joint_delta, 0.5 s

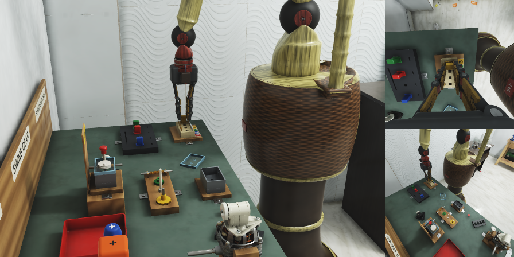R joints 10 9 44 113 1 14 -105, 409 -67 71, 0 0 -100, -100 -7 0, 20. Torso joints 266. Camera 558 1353 605, -12 -92 -38, -99 13 0

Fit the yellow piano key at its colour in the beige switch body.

R499501500500498500503510
